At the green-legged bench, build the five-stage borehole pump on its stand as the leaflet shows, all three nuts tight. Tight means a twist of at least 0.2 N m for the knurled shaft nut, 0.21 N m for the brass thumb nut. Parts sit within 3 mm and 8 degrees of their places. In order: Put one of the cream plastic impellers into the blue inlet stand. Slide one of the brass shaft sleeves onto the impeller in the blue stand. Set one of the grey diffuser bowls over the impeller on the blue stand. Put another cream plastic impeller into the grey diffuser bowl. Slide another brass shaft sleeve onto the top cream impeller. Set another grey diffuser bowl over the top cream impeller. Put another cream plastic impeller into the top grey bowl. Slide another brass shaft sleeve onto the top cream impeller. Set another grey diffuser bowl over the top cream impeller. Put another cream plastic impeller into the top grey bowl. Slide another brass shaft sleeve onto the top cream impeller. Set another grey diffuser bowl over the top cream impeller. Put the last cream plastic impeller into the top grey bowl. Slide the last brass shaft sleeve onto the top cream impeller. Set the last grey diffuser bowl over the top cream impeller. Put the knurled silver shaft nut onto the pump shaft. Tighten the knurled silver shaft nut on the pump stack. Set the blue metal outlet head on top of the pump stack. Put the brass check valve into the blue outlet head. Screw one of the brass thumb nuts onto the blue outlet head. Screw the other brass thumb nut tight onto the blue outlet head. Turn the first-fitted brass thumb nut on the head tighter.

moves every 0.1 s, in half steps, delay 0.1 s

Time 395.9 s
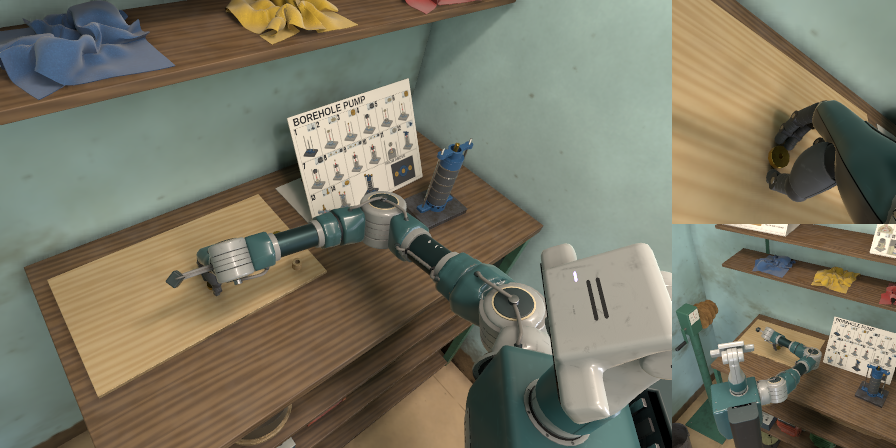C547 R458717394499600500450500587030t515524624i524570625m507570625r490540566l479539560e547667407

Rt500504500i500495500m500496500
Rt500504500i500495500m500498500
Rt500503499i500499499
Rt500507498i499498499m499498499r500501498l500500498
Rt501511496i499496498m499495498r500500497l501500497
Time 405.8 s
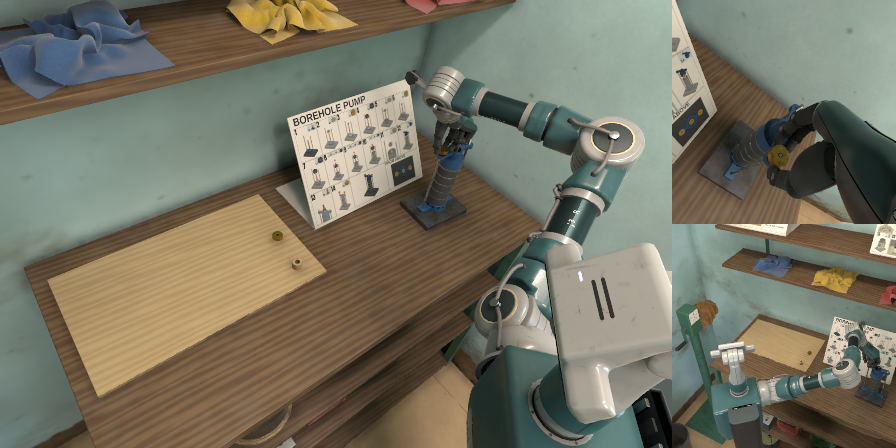C547 R590664471500600499571501571025t516527624i524567625m506567625r490543556l478542551e633607399

R500498497500386500500i500500501
R500498497501388502500i500501501
R499498498501392502500
R499498498503398500500e546576492
R499498498503416500500t499500500i499495500m501501500r500497510l501497509
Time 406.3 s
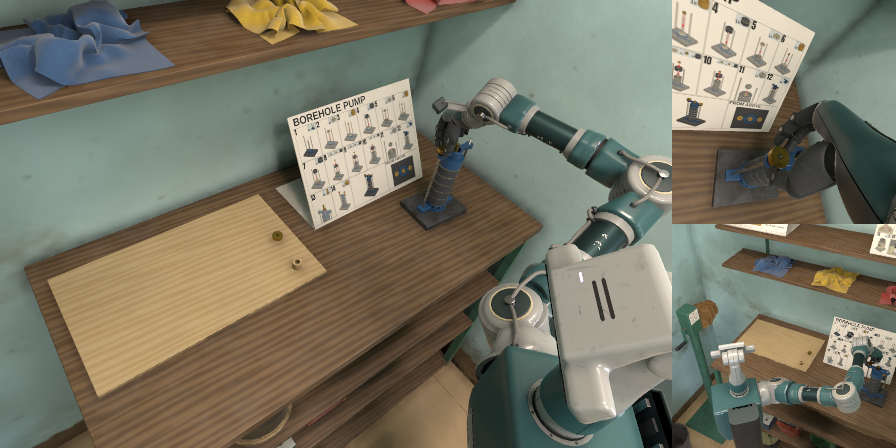C547 R590664471500600499480501598025t516527624i524567626m506566625r490543556l478542551e652617387

R499500498500450500500t500507498i499496499m500498499l501498508
R498500497500494500500t500516496i499492498m500494498r500499505l500499505
R496500498500544500500t501523493i498490497m500490497r500501498l500501498
R498498497500580500500t501522493i498490497r500500497e473452507
R496498498499600498500t502522493i498489497m500490497r500500497e456448522
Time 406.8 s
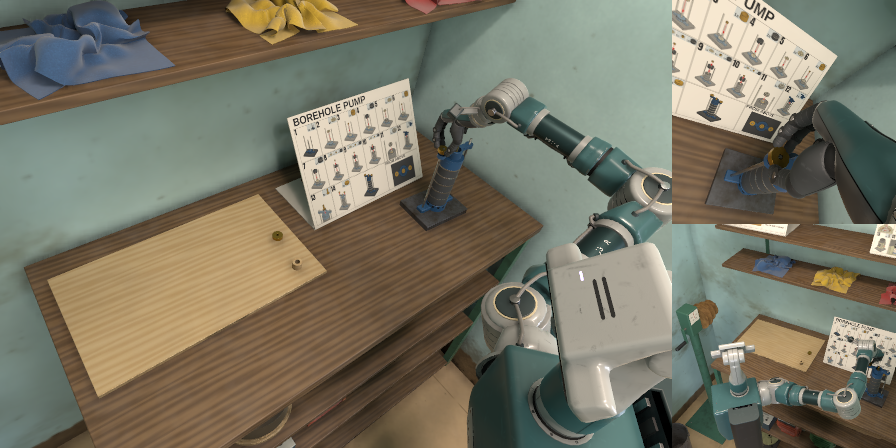C547 R590664470499600500470500596020t515530624i524565625m506566624r490541562l479540556e655622387

R497500500500608500500m499489496r500500497l501501498
R497500500500614500500t503520493l501501498e425452547
R498500497500616500500i499490497m499490496r500501497l500501498
R498500497500618500500t503519494i499491497l500500498
R498500497500618500500t502518494r499501498l500500498e408504564
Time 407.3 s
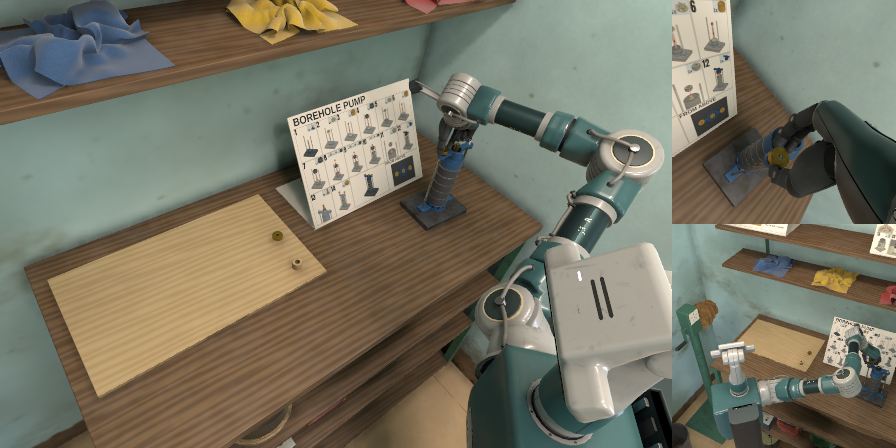C547 R590664471499600500562500578020t515530624i524564625m506566625r491541558l479541553e640610395

R499502496497616500500t502517495m500491497r499501498l500501498
R499502496497612500500t501515495i498492497m500492497l500501499e409510551
R498502494497582500500t501507498i499496499m500496499r501500500e425492529
R498502494500540500500t499500500i500500501m499500500r501499501l500499501e455484510
R498500494501478502500t500499500i500501500m500501500
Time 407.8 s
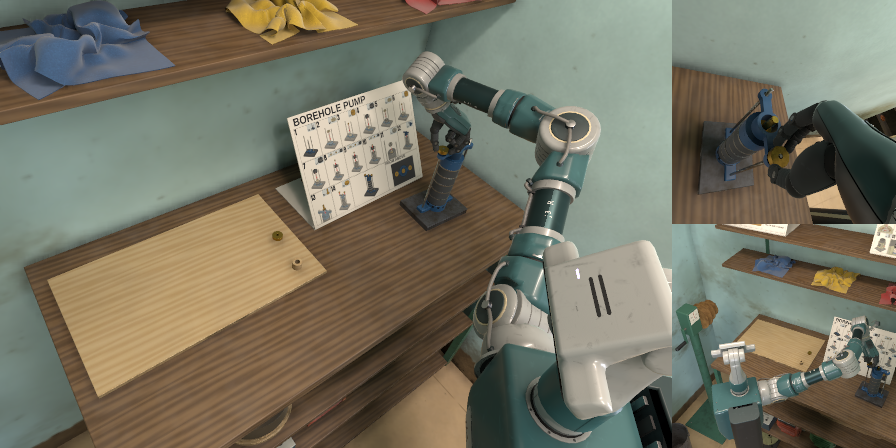C547 R590664471500600500600500502021t516530624i524565625m506566625r490542556l478542551e619609407

R500498497501424502500t500498500i500501500m500502500
R500498497501392502500
R502498499500382500500
R500498497500382500500
R500496497500382500500i500499499
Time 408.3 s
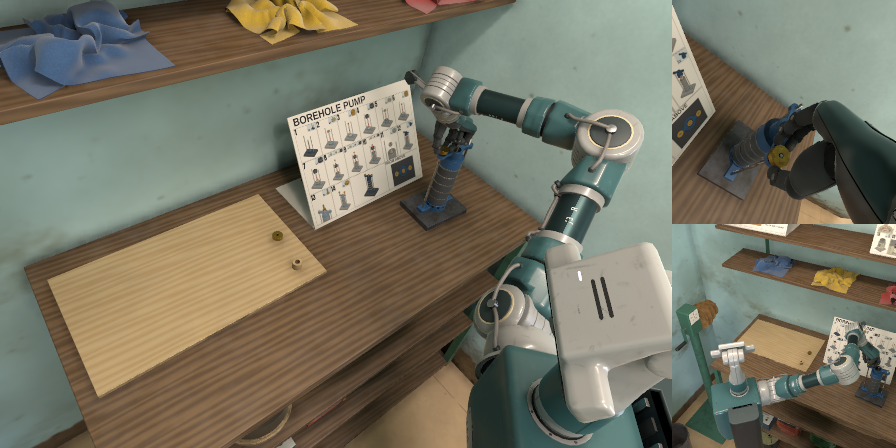C547 R590664471500600499573500569025t516528624i525568626m506568625r491541557l478541552e630604398

R500496497501384502500e589542453
R502498499501388502500
R502500499501392502500
R500498500503398500500
R499498498503412500500t499502500i499498500m500497500r499499509l501498508e535578504
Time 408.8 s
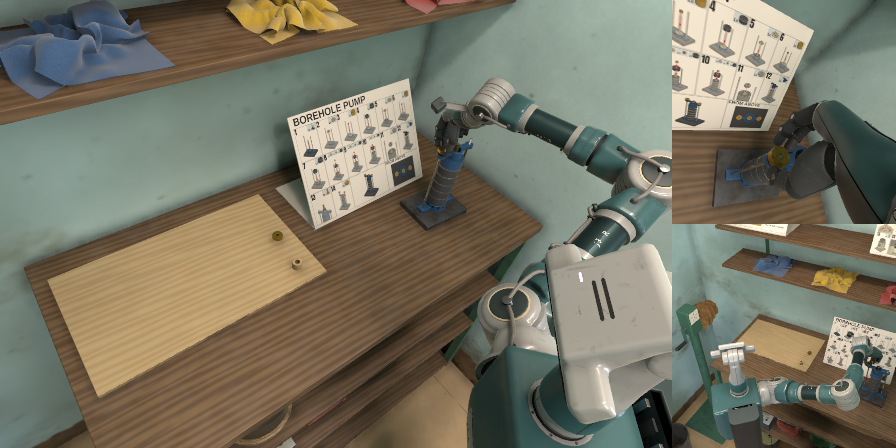C547 R590664470500600499482501598025t516527624i525567625m506568625r491541557l478541552e651613387

R499498498501446502500t499499500i499497500m500496500
R497500500500490500500m500496500
R498500497499542498500t499502500i500501500m501500500
R496498495500578500500t501512497i499498499m500498498r500501498l500501498e474448504
R496498495500598500500t502520495i499493498m500493497r500500497l501500497
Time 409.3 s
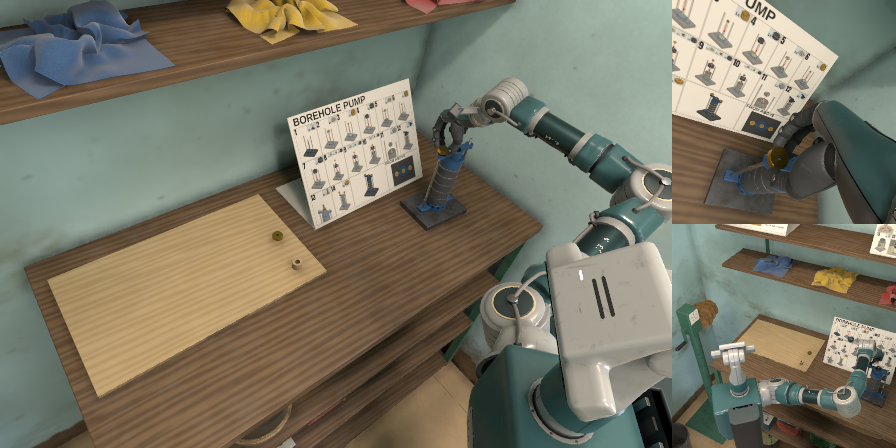C547 R590664471500600499470501595023t515527624i524566625m506566625r490540566l479539560e654620386

R496500498500606500500t502521493i498490497m499490496l501500497e439446532
R496500501500612500500t502519494m499489496r500500497l501500497
R496500501500616500500t502519494i498489497m499489496r500500497
R497500500500618500500i499489497m500489496l500500498
R498500497500618500500r500500497l500500498e406502565
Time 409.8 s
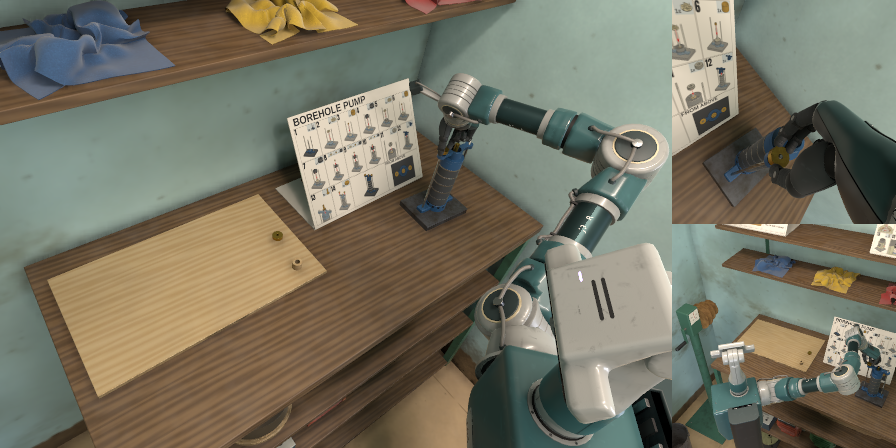C547 R590664471499600500561501580019t515531624i523565625m505565625r490540561l479539555e639606393

R498500497500616500500
R499502496498614501500t502519494i498491498m500490497l500500498
R499502496497586500500t501509498i499496499m500495499l500500499e429514539
R498502494497546500500t500499500i500500499m499500500r500500501l500500501
Ri500501500m500501500e477496506
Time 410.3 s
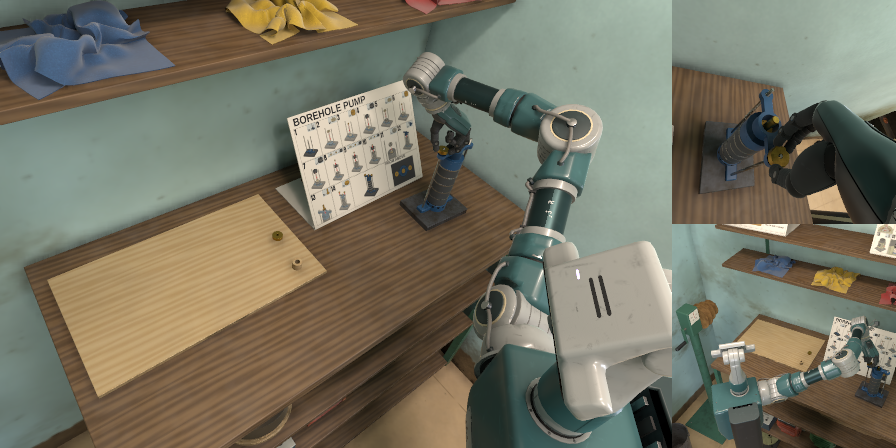C547 R590664471500600500600500507020t515530624i524565625m506565625r490540559l479539553e619608406

Rt500499500i500501500
hold
hold
R499500498501492502500
R499498498501454502500e515472477
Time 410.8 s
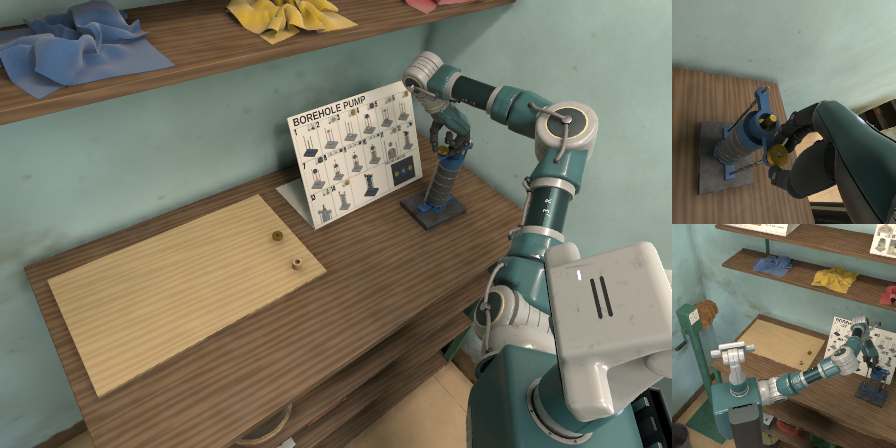C547 R590664471500600500600500501024t515529624i524568625m506567625r490540560l479539554e617607407

R500496497500414500500i499498499m500500499
R502494496500392500500e574482452
R500496497500390500500i500498499
R500498500501390502500
R500498500501388502500i500497500
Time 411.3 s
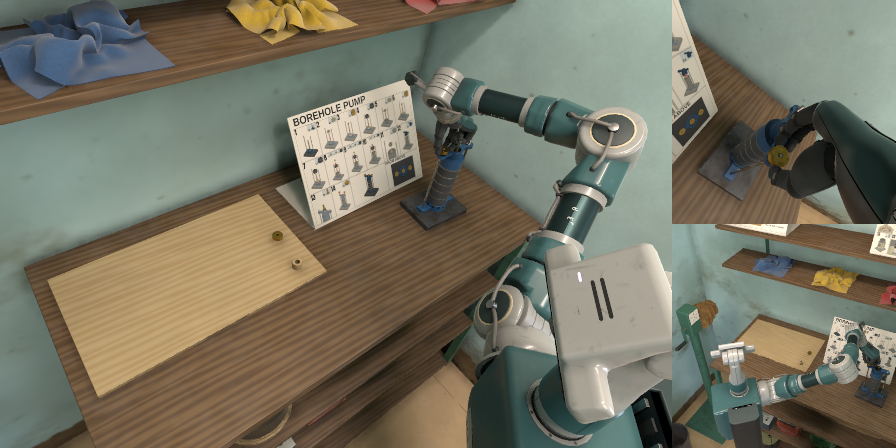C547 R590664471500600499570501571024t515529624i524567624m506568625r490540560l479539554e630602397

R500498497503386500500
R502498496502388499500i500500501e583560467
R502498499502392499500i500501500
R500500500500398500500m499499500
R500500500501416502500t500505499i499498500m500499500r500500506l500500505
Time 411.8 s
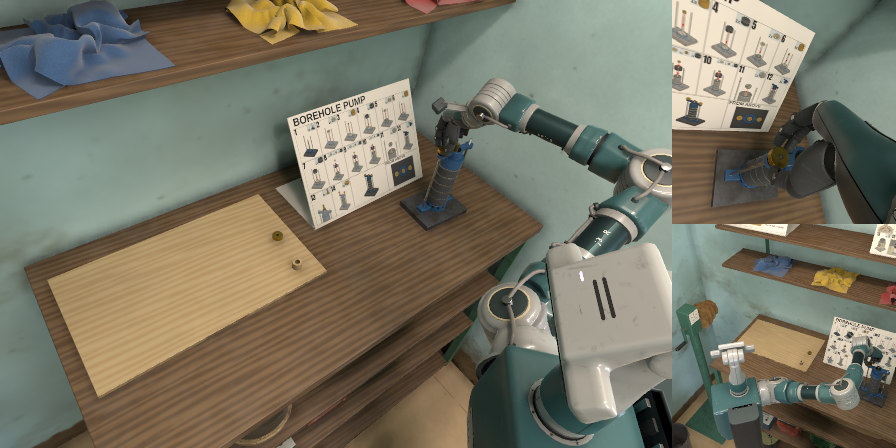C547 R590664470500600499489501599024t515528624i524566625m506568624r490540560l479539554e651612386

R499498498501450502500t501514496i499494499m500495499r500501503l500500503
R499498498500494500500t502522493i499490498m500492497r500501499l500501500
R496500498499546498500t502522493i499490497m500492497r500500497l501501497e483464500
R496500498499582498500t502522493i499490497m500492497r500500497e466442505
R496498498500602500500i498490497r500500497l501501498e450438516
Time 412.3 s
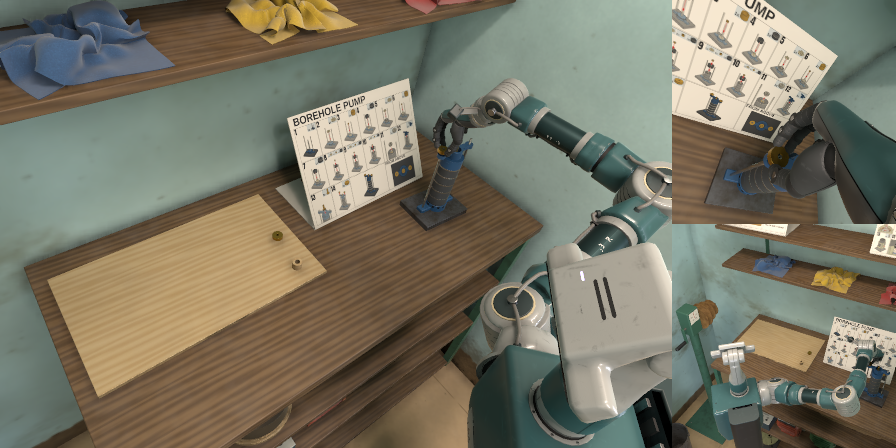C547 R590664470500600500470500596020t515530624i524565625m506565624r490541561l479540555e654618386

R496500501500610500500l500501498
R496500501500614500500r500501497l500500498
R497500500500616500500l500500498e409466556
R497500500500618500500
R498502497499618498500r499501499
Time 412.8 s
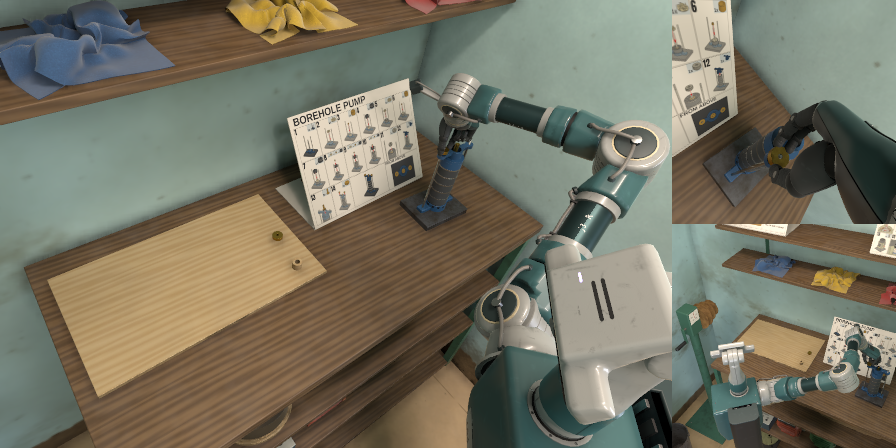C547 R590664471499600500562501578020t515530624i524565625m506565624r490541557l479541552e638604393

R498502497499620498500r499501499l500501499
R499502496497616500500t503518494i499491497m500493497
R499502496497584500500t501507498i499496499m500497499
Rt500499500i499500500m500500501r501499501l500499501
R501500494500474500500t500498500i500501500m500501500
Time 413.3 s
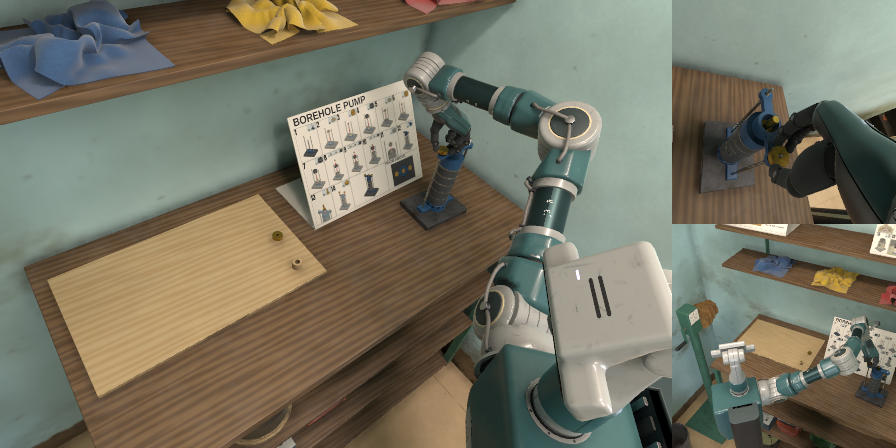C547 R590664471500600500600500502021t515530624i524566625m506566624r490542556l478542551e618606406

R501500494500422500500
R501498494500392500500
R500496497500384500500
R499496498502382499500
R500498497502384499500
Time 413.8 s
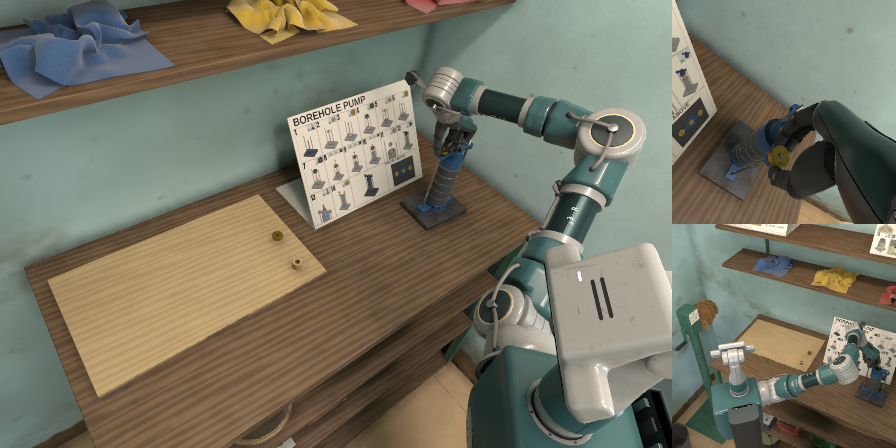C547 R590664471500600499571501570024t515528624i524567625m506568624r491541557l478541552e630602397

R500498497500386500500
R502498499500388500500
R502498499501392502500
R502498499501398502500e555586495
R500498500501416502500t500499500i500497500m500498501r499499509l501499507
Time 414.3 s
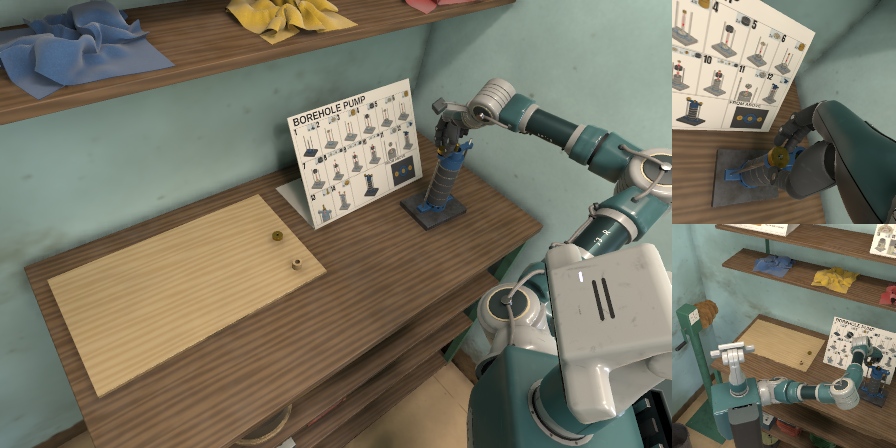C547 R590664470500600499480501598024t515528624i524567625m506567624r491541557l478541552e650612386

R497500500500450500500m500497501
R496500498500494500500i500496500
R496500495500544500500t500503500i499500500m501500500
R496500495500580500500t501513497i499497499m500497498r500500498l500500499e470444502
R496500495499600498500t502521494i499493497m500493496r500500497l500500497e456454522
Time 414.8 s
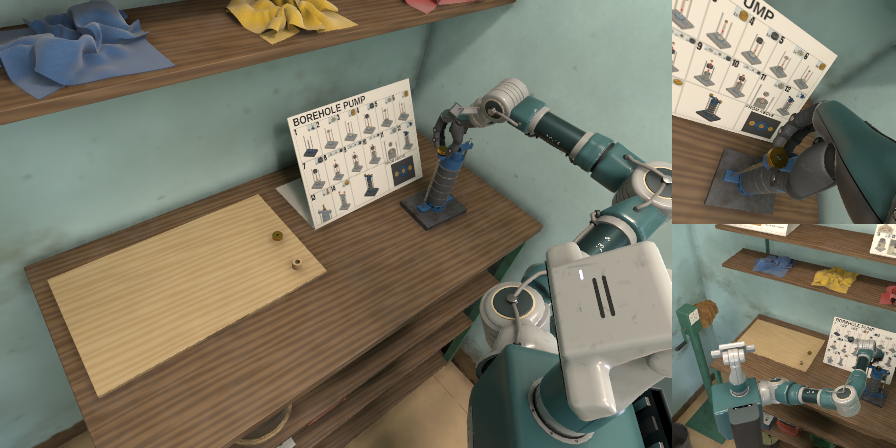C547 R590664471499600499471500596023t515527624i524565625m506566625r490540566l479539559e654619386

R496498498500608500500t502521493i499489496m499489495l501500497
R496498501500614500500i498488497m499488496r500500497e424458548
R497498500502616499500t503519494i498489497r500500497l501501498
R499500498500614500500l500500498
R498500497500608500500m500490496r500500497l500500498
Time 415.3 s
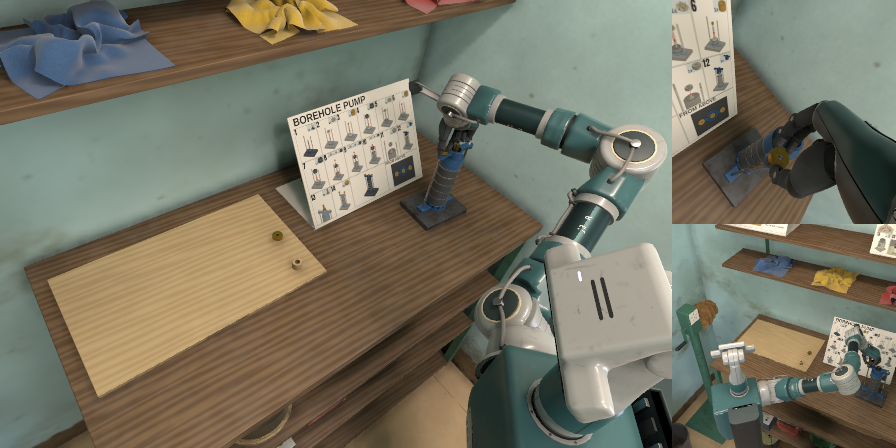C547 R590664471500600500562500579019t514530624i524564625m505565625r490540562l479540555e639607394

R498500497497606500500i498491497l500500498
R499502496497608500500t503519494m500491496r500501497l500501498
R499502496498590501500t502511497i499495498m500495498r500500499l500500499e425510539
R498500494500552500500t500501500i500499500m500499500r500500501l500500501
R498500494500518500500t499499500i500501500m500501500e473494507
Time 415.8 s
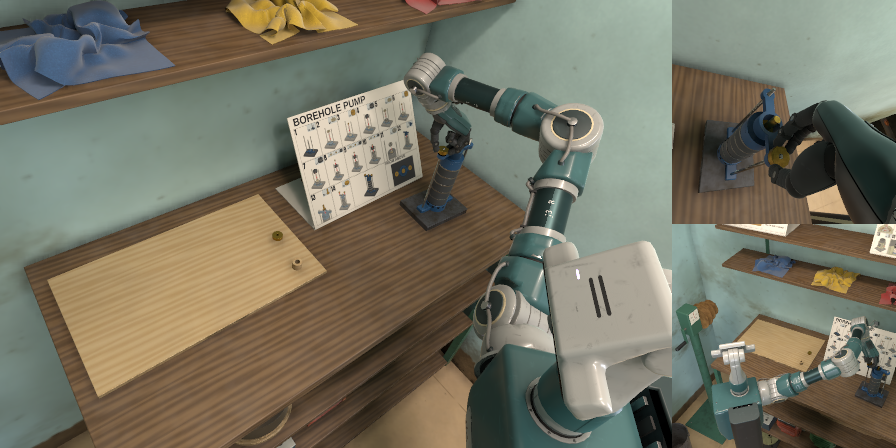C547 R590664471500600500600500504020t515530624i524565625m505565625r490540558l478540553e619607406

Rt499498500m500501500
Ri500500499
hold
Ri500499500
R500498497500480500500e503488490
R500498497500436500500
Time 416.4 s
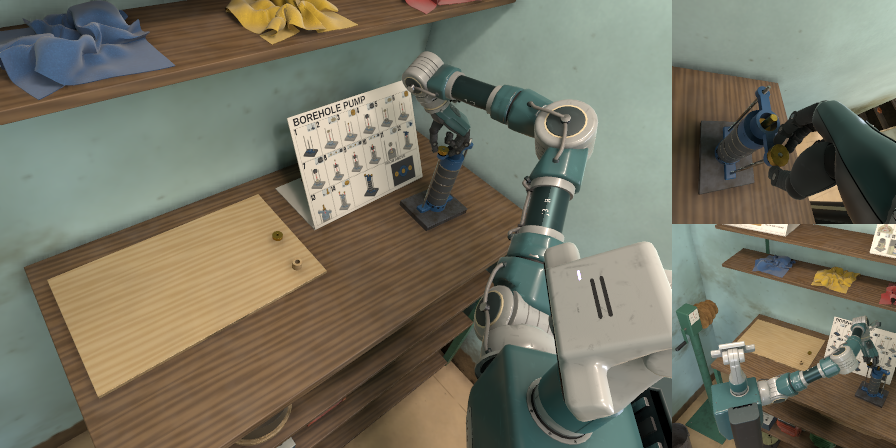C547 R590664471500600500600500500024t514528624i525567625m505567625r490540560l478540554e616606406

R500496497503400500500i499498500
R500496497501384502500
R502496499500384500500
R502498499502384499500i500498499
R499498498503384500500i500498499
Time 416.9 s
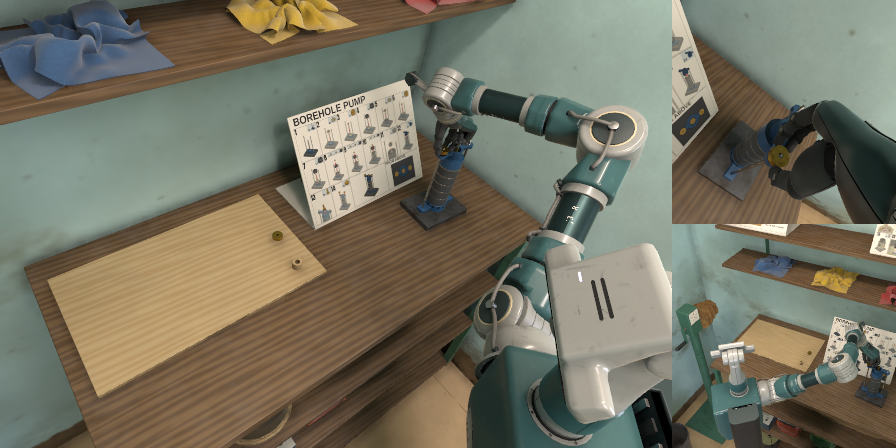C547 R590664471500600499570501572024t514528624i524567625m505567625r490540560l478540554e631601395

R500498497501386502500
R500498497500390500500e577570477
R502498499500396500500
R500498500501404502500t501501500i500502500m501498500r500500506l501499506
R499500498501436502500t501502500i500501501m501499500
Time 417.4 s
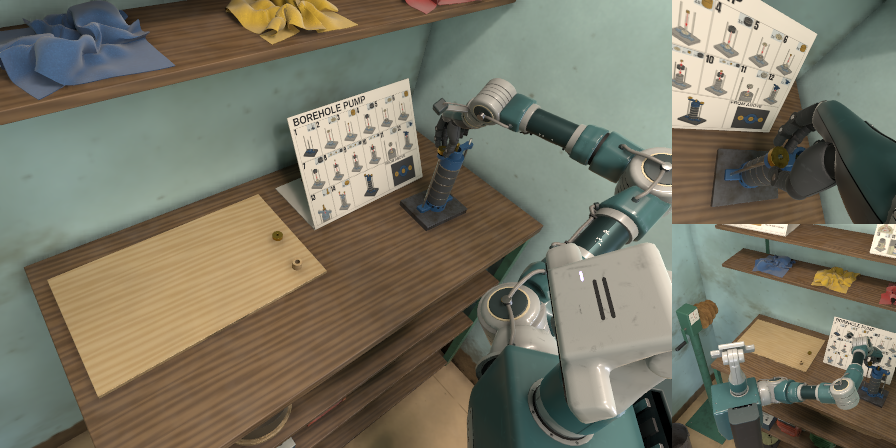C547 R590664470500600499479501598024t514527624i524566625m505567625r490540560l478540554e652613386

Rt501511498i499496500m500496499r500501503l501500503
R496500498502526499500t502519495i499492498m500493497r500500497l500500498
R496498498500570500500t501515496i499493498m500494498r500500497l501500497e472444498
R496498498500594500500t502516495i499492498m500493498r500500497e455438510
R494498499500602500500t502518494i499491498m500491497r500500497l501501498
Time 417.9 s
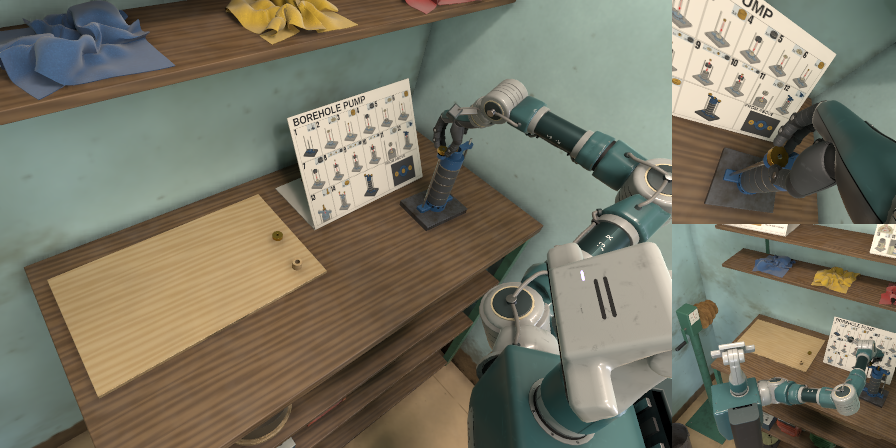C547 R590664470500600499473500596020t515530624i524566625m506565625r490540563l479539557e653615385

R494500499500608500500t503521493i498489497m499489496l500500498e427448538
R496500498500612500500i498490497r500500497l500500498
R497500500500616500500r500501497l500500498
R496500498499618498500t503520493m500491496l500501498
R496500498499618498500
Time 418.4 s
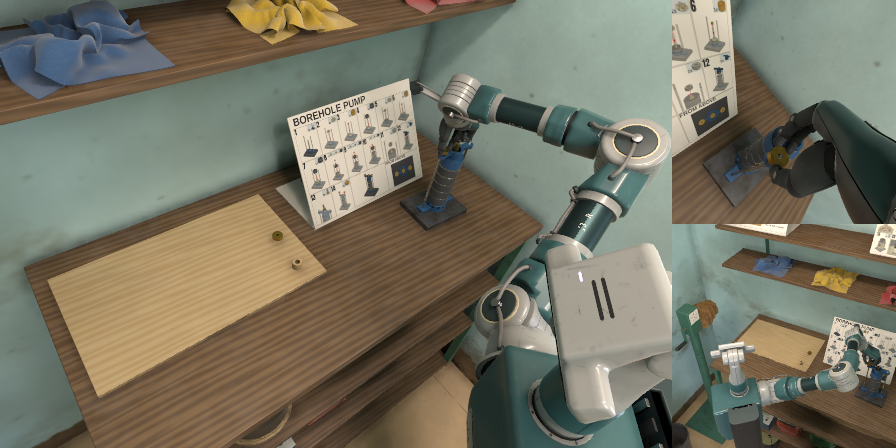C547 R590664471499600500562501578019t514530624i524565625m505564625r490540559l479540554e635602393

R498502497497618500500t503519494i499491498r499501498l500501498e411526564
R499502496497602500500t502512497i499495499m500494498r500501499l500500499
R499502496497562500500t500502500i500499500m500499500r500500501l500500501
R499500496498506501500t500499500i500501500m500501500e481492501
R499500496498444501500t500498500i500501500m500501500e519470472
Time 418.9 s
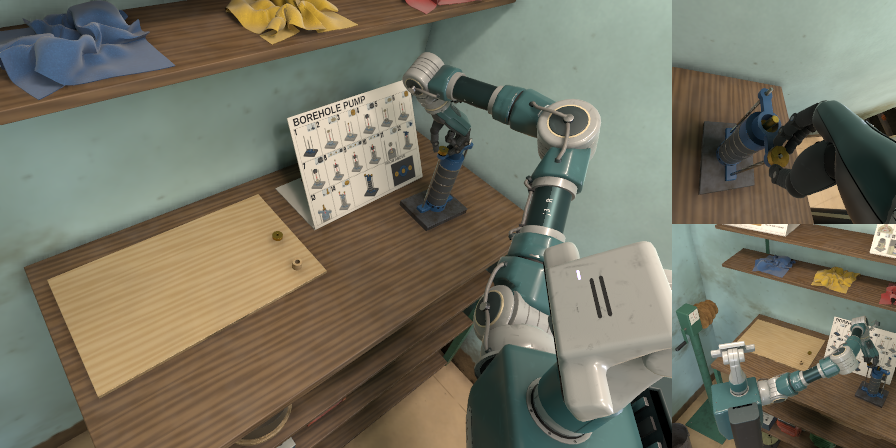C547 R590664471500600500600500502021t514530624i524566625m506565625r490541557l478541552e616605406

R501498494500404500500e560478459
R502498496500392500500
R502498499501392502500
R499498498500388500500
R499496498500386500500e595534454
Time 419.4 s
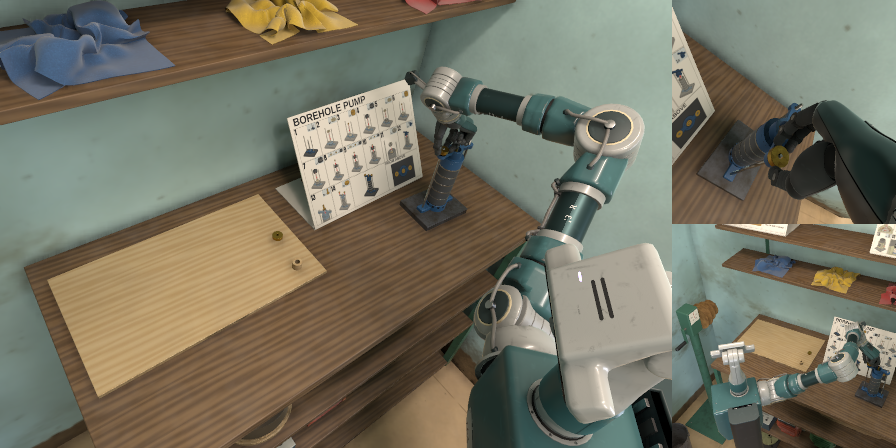C547 R590665471500600499573501568024t514528624i524567626m505567625r490541558l478541553e630600396

R500496497503386500500
R502498499501390502500
R500498497500396500500
R502500499500400500500t501500500i500499500r500499502l500499502e550590501
R500500500503424500500i500498500m501499500r500499508l501498506
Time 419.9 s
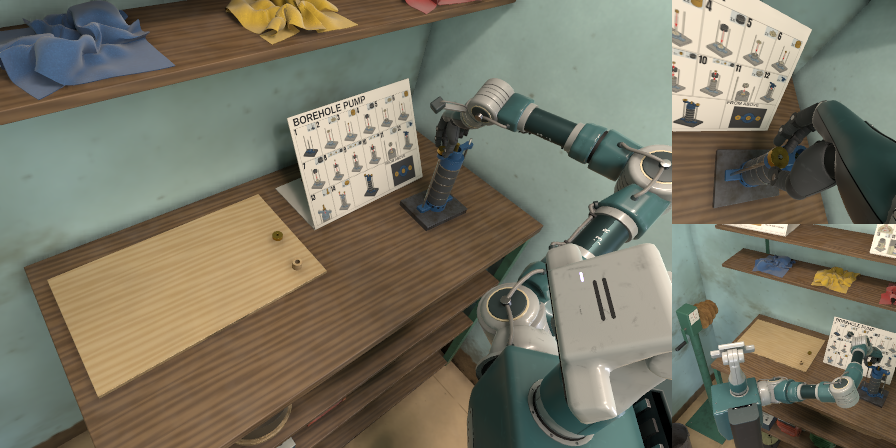C547 R590664470500600499484501599024t514527624i524567626m505567625r490541558l478541553e651612386

R499500498503460500500t501509498i499495499m501496499r500500506l501499505
R496498495500510500500t501518495i499492497m500493497r500501501l501500501
R496498495499558498500t502523492i499489496m500491496r500500497l501500497
R495498496499590498500t503522493r500500497l501500497e460432506
R496498498500604500500t503518495i498490498m500492498r500500497l500500498
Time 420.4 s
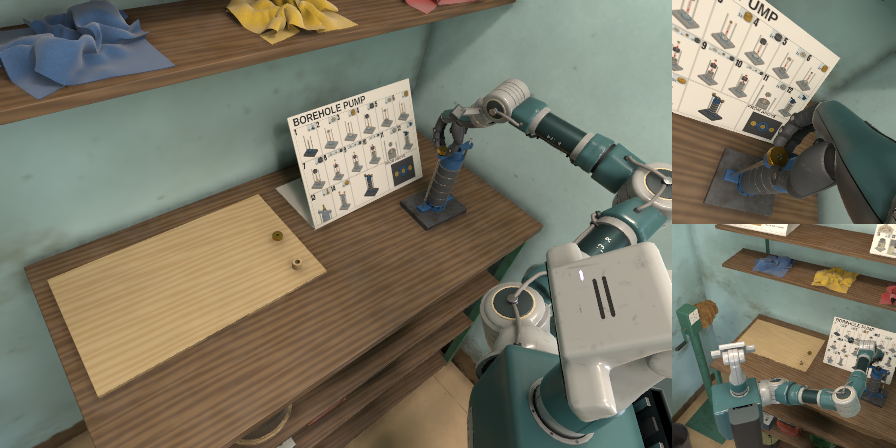C547 R590665471500600499468501595020t514530624i524565625m506565624r490541563l479539557e654617385

R494498499501610502500t504520494i498489497m499490497r500500497l500500498e430448536
R494498499500614500500l500500498
R494500499500616500500r499501497l500501498
R496500498499618498500t505519494m500492497l500501498
R496500498499618498500i498490497
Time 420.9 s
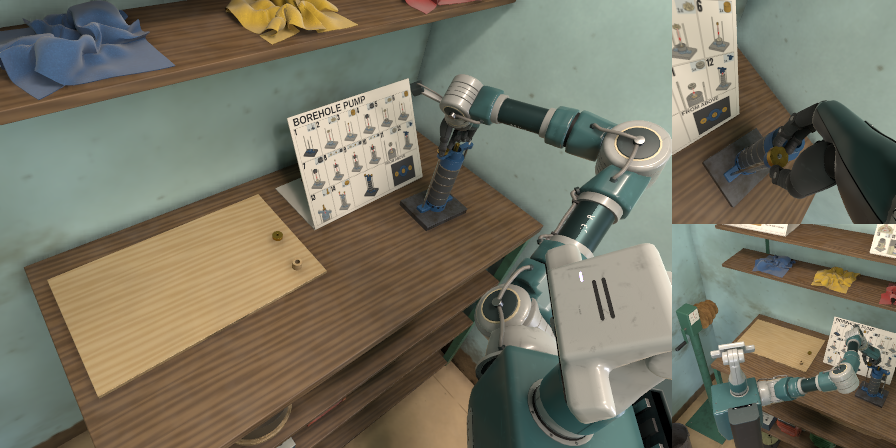C547 R590664471499600500559501581020t513530624i524565625m506564625r490540559l479539553e636603393

R496502498497618500500t505518494m500493497r500501498l500501499
R498502497498608501500t504513497i499493498m500495498r500501499
R498502497498570501500t501504499i500498499m500498499r500500501
R498500497500530500500t500499500i500501500m500501500r500499501l500499501
Rt500498500i500501500m500501500
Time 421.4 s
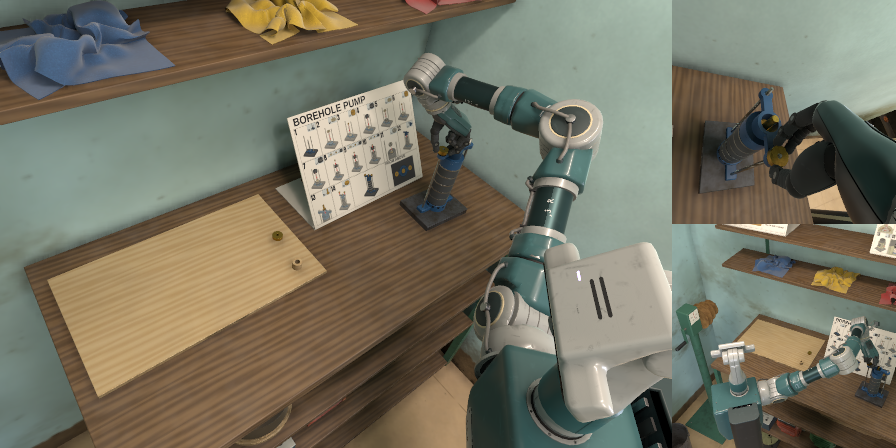C547 R590664471500600500600500503021t514530624i524566625m506565625r490542557l478541552e617605406

Ri500501500m500501500
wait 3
R500500497
R502500496
hold
R502498496
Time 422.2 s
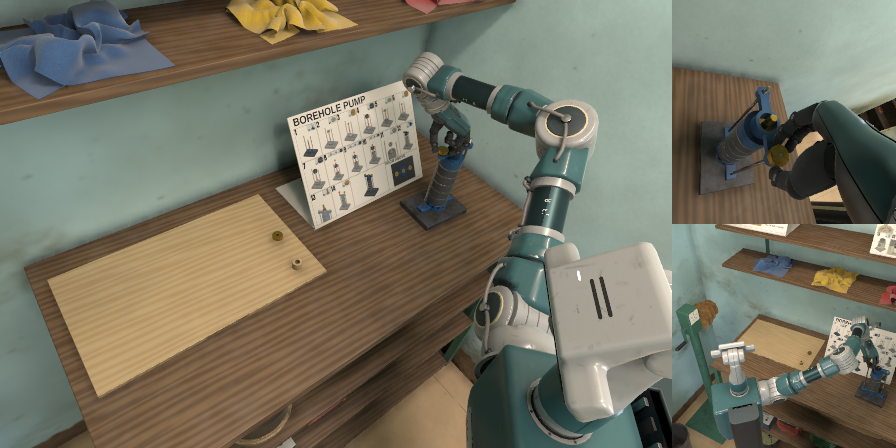C547 R590665471500600500600500500025t514528624i524568625m506567625r490541558l478540553e616605406

Rm500499500
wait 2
R500498497500472500500e505482486
R500498497500426500500
R502496496500394500500i500499500
R502496496500384500500
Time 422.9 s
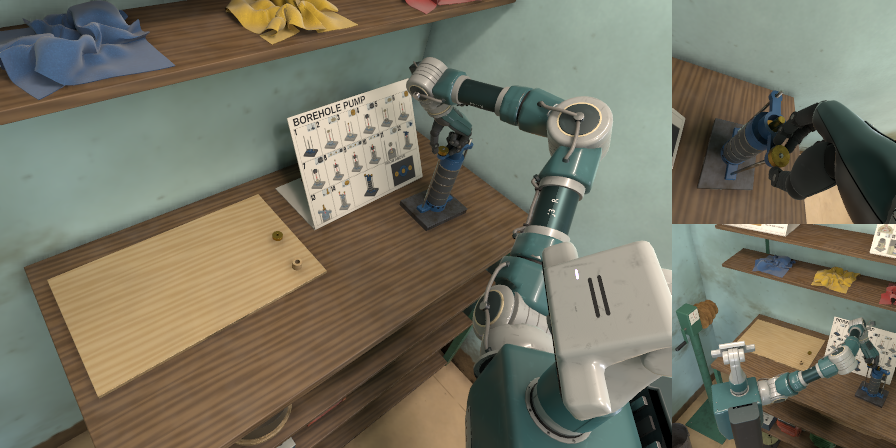C547 R590665471500600500595500532025t514527624i524568625m506567625r490541558l478540553e619601402

R502498499502384499500
R502498499502384499500
R500498497500386500500
R500498497501388502500
R500498497501392502500e577576477
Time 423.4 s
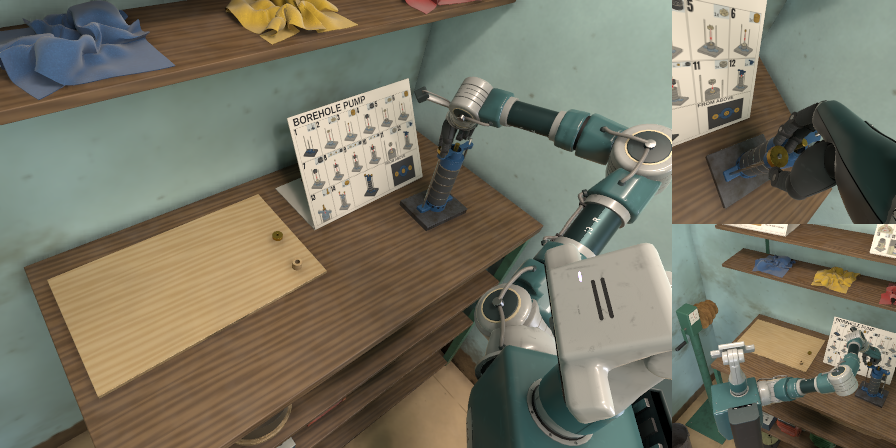C547 R590664470500600499522501598024t514527624i524567625m506566625r490541558l478540553e642603388

R502498499501396502500
R499498498500408500500t501502500i499500500m501501500r500499508l501499507
R499500498502442499500t502504499i499497499m500498499
R498500497502484499500t502513497i499493498m500494498r500500504l501500503
R498500497500536500500t502520494i498489497m500490497r500501498l501501498
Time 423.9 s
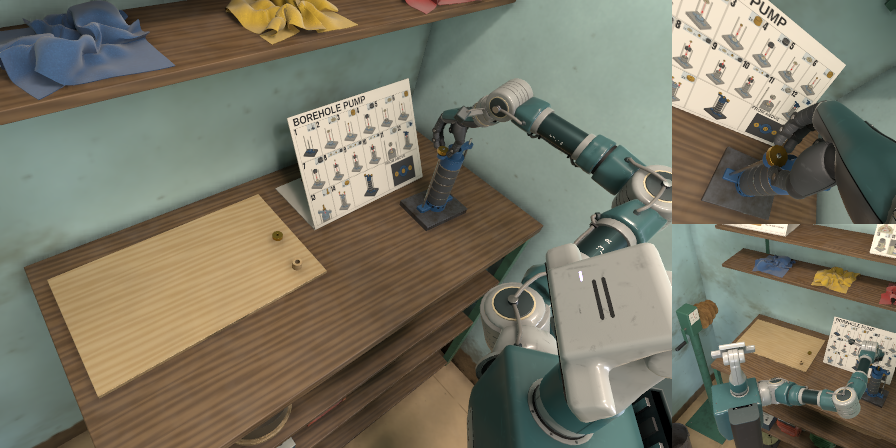C547 R591664471500600500453500588024t515528624i524567625m506567625r490540564l479539558e655620386

R496498498500576500500t502521493i498489497m500491497r500500497e470440502
R495498496500596500500i498489497m500491497r500500497l501500498e453436514
R494500499500602500500r500500497l500500498
R497500500500608500500l500500498
R497500500500614500500r500501497l500500498e410460550
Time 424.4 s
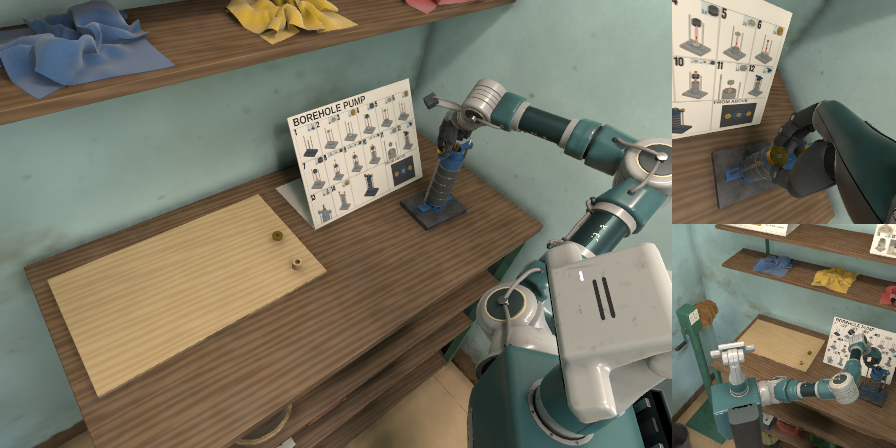C547 R590665470499600499520501598019t514531624i524566625m506564625r490540560l479540555e647607387

R497500500500618500500
R499500498499618498500r500501498l500501498
R499502498497618500500
R500502497498618501500
R500502497498594501500t502510497i499495499m500495498
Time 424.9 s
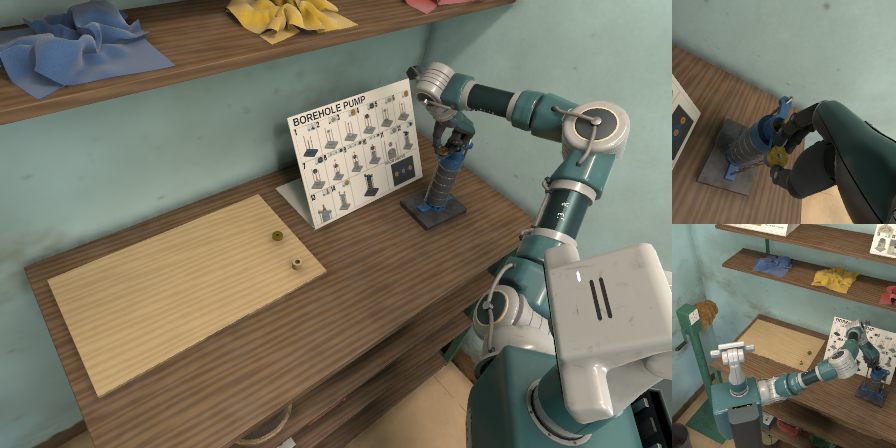C547 R590664471499600500594500533019t513530624i524565625m506564625r490541557l479541552e624601400

R502502496497552500500t501500500i500500501m500499500r500500501l500499501
R501500494500496500500t500499500i500501500m500501500e489492498
R501500494500442500500t501499500i500502500m500502500e524474472
R502498496500404500500e563482462
R500496497500388500500
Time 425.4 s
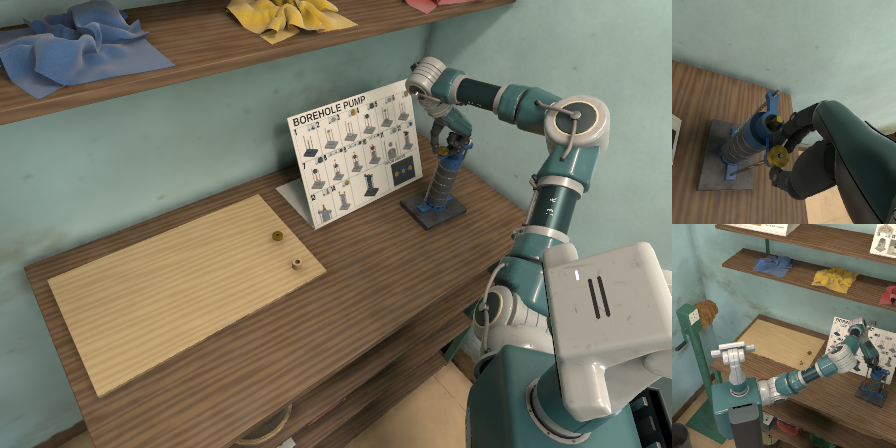C547 R590665471500600500598500518023t513528624i524567625m506566625r490541558l478540553e618601402

R502498499500384500500
R502498499500384500500
R500498497500384500500i500498500e595540454
R500496497501386502500
R502498499501390502500m500499500
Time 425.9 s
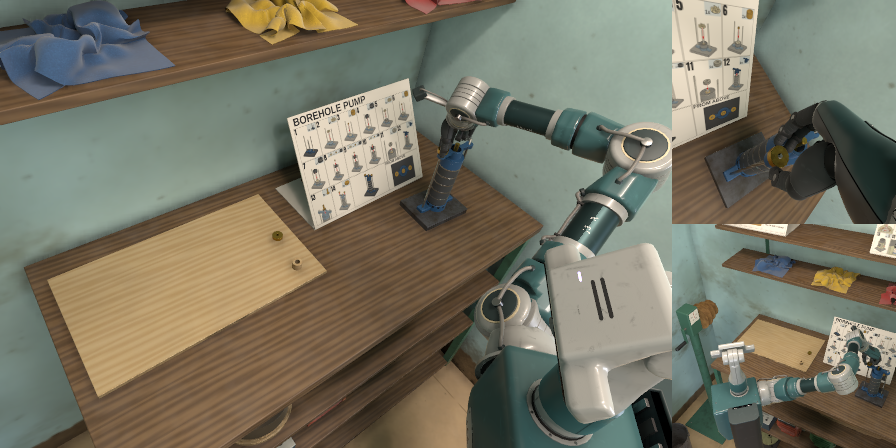C547 R590665470500600499527501596024t514528624i524567625m506567625r490541558l478540553e640603389

R502498499501396502500i500498499
R500498497500404500500t501500501i500499500m500500501r500499507l501499506
R499498498501432502500r500499508
Rt502508498i499494499m500496499r500500505l500500504
R498500497502520499500t502517495i498490498m500492497r499501498l500501499e492486503
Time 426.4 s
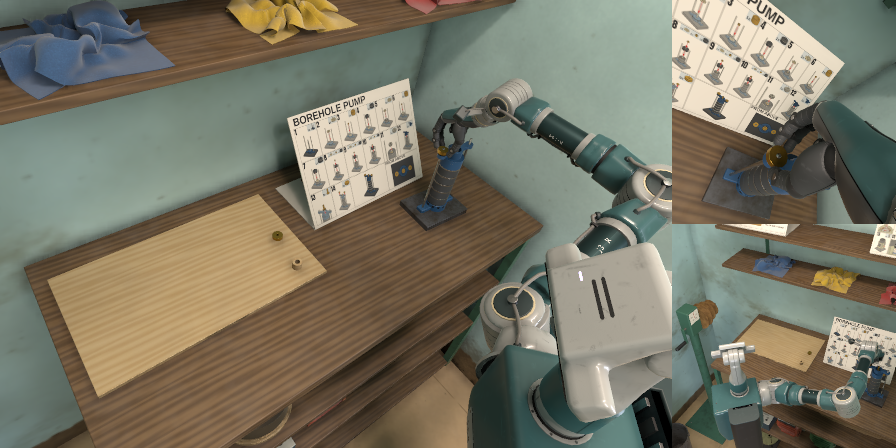C547 R590665471499600500453500588024t514528624i524567626m506567626r491540565l479539558e655620385

R496500495499566498500t502513496i499493498m500494497r500500497l501500497
R495498496500592500500i499493498r500500497l501501497e457436509
R496498498500602500500t502513496i499491497r500500497
R496498498500606500500t503516495i498490497m499493497l500500498e428450537
R496498498500612500500t503518494i498489497m499492497r500500497l500500498
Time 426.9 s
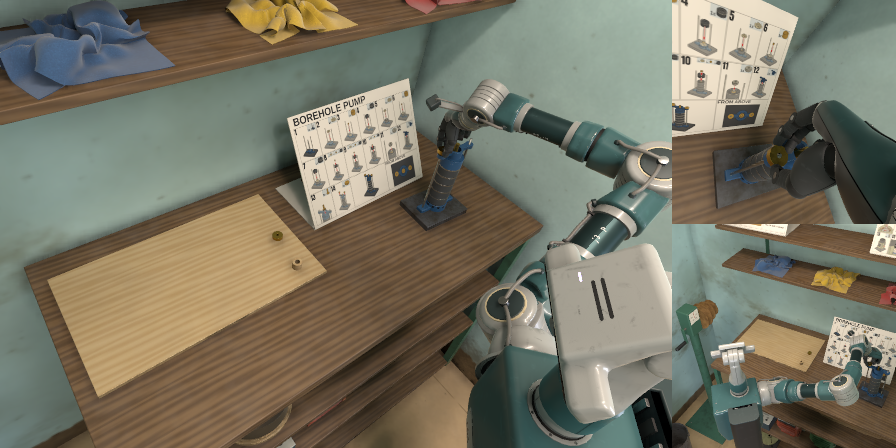C547 R590665470499600499515501599020t514530624i524566625m507565624r490541561l479540555e648609386

R496500498500616500500l500500498
R499500498500618500500t504520494i498488497m500491497r500501497l500501498
R499500498499618498500l500501498
R499500498497618500500e409526566
R499502496497606500500t502514496i499493498m500495498
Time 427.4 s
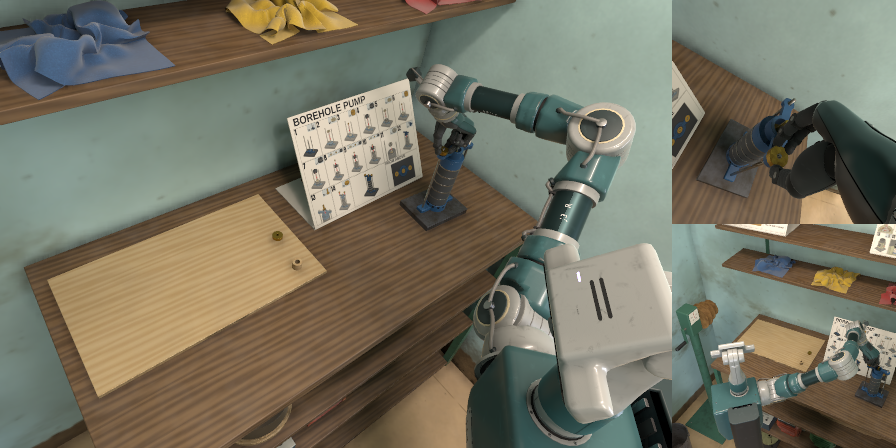C547 R590664471500600500592500539019t514530624i524565625m506564624r490541557l479541552e626601399

R500502497498566501500t500503499i500498499m500499499r500500501l500500501
R502502496498526501500t500499500i500501500m500501500e473504514
R501500494t501498500i500502500m500501500
Rt501499500m500501500
R500500497500500500500
